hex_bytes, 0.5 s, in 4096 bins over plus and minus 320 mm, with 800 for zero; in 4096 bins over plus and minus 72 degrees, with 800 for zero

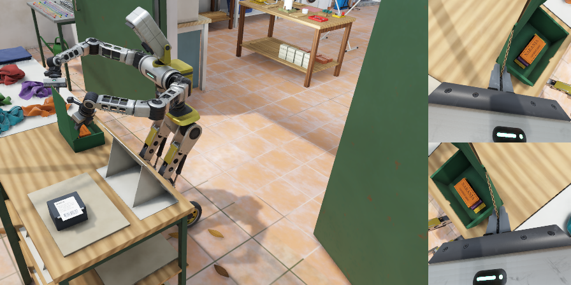R -802 943 1786, 10 84 -54, -98 0 -18, 2. L -609 944 1527, -49 84 25, 45 0 89, 2. Base. Camera 1114, 3 55 84, 100 -6 0

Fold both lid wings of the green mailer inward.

80277C80E6AF8239BDFF880688880A958822645FFF800800800
